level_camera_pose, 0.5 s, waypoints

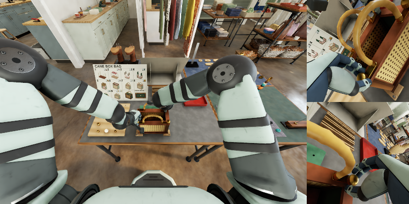R 87 536 385, 0 100 0, 49 0 87, 25, tips 12 20 104, 20 59 105, 6 58 105, -8 33 54. L -94 537 292, 0 100 0, -24 0 -97, 16, tips 19 -26 104, 20 -52 105, 6 -55 105, -9 -36 47. Base. Head 0 50. Camera 680, 0 77 64, 100 0 0
R522634346500600500549500587025t500500500i500500500m500500500r500500500 L476634323500600500476500403016t500500500i500500500m500500500r500500500 B500500500 E500500

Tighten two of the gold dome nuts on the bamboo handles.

R522634346500600499548500588027i500501500m500502500r500500502 L476634323500600500476500403028t494506500i500493500m500496500r500502507 E501500
